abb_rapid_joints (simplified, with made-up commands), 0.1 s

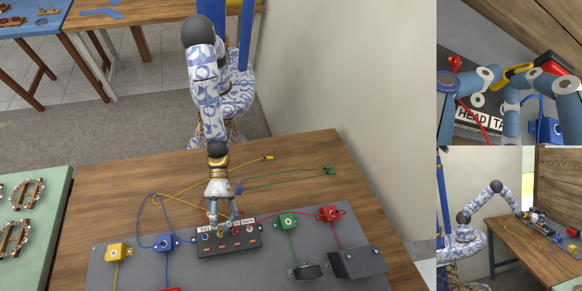R joints 14 42 15 108 5 -40 66, 741 -33 128, 94 -5 -33, 0 -99 17, 6, tips 0 -16 145, 5 7 141, -5 7 144. Torso joints 481. Base. Camera 836 -33 764, -52 2 -85, 7 100 -2
MoveAbsJ [14.4,42.0,15.0,108.2,5.4,-40.2,66.4], v10, fine, tool0;
g_MoveTo 5.8;
Set_thumb [0.0,-15.7,145.2];
Set_index [4.9,6.7,140.7];
Set_middle [-5.4,6.8,144.0];
Set_torso [480.5];
Set_base [0.0,0.0,0.0];

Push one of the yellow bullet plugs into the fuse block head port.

MoveAbsJ [15.1,45.6,14.9,107.9,3.5,-43.2,67.0], v200, fine, tool0;
g_MoveTo 28.7;
Set_thumb [0.0,15.1,124.0];
Set_index [-19.9,-11.6,117.1];
Set_middle [25.3,-14.7,111.3];
Set_base [0.0,0.1,0.0];
